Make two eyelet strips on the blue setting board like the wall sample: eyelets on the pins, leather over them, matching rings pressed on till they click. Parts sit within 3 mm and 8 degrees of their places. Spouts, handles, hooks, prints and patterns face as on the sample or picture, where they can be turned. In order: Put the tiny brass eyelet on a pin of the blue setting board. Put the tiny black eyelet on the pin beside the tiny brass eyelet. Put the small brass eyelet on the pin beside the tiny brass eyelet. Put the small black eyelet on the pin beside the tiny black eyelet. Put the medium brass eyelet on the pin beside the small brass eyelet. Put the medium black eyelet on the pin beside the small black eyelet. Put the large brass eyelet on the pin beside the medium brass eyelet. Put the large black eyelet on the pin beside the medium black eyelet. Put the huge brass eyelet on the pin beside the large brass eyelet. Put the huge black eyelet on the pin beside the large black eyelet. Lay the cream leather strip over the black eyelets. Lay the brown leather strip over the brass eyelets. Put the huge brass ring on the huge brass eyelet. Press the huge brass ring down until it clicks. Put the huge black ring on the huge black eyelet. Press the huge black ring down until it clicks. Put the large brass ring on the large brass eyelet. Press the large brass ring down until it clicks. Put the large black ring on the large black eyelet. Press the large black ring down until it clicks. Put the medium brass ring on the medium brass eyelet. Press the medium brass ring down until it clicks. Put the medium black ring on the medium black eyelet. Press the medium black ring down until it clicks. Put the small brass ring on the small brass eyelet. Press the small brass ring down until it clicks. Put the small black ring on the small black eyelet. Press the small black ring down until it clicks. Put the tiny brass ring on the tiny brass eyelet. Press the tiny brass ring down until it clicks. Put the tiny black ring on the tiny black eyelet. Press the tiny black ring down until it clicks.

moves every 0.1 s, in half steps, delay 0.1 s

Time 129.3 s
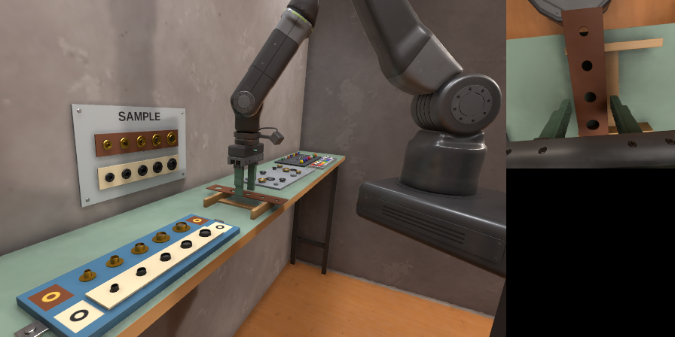C512 R499556419500600501453501412053e535414400

R502502499
hold
hold
R502498499498500501488
hold
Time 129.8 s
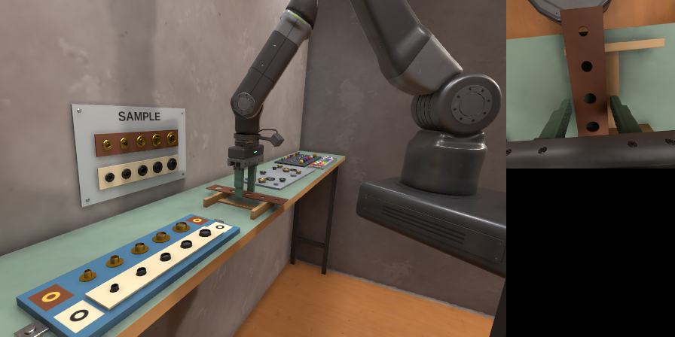C512 R499557419500600501453501412053e534414400

hold
hold
hold
hold
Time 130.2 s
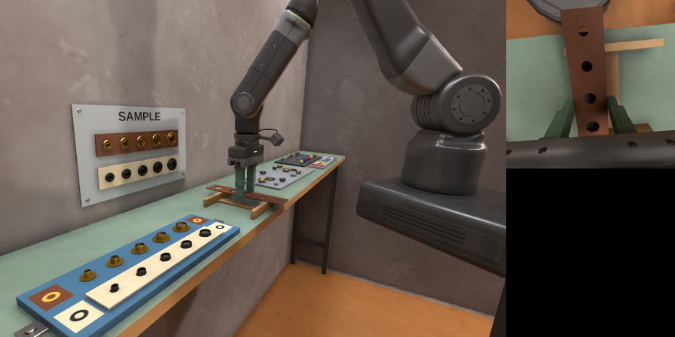C512 R499557419500600500453500412045e534414400

R501492498
R498480494
R489474474500504500500
R470476444500512500500
R455484419502526499500
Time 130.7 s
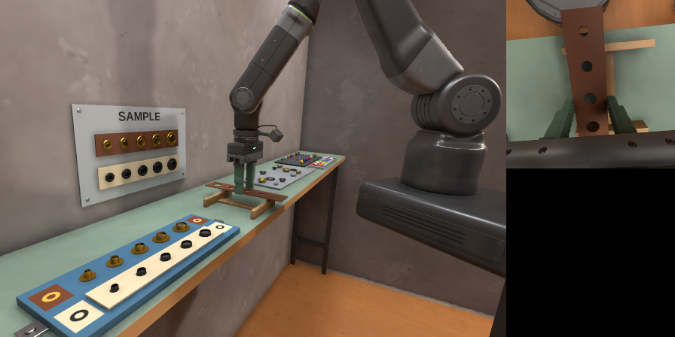C512 R498553417500600500452500412045e536412398

R447492404501542502500
R446496401501554502500
R444498401498562501500
R444500401498566501500
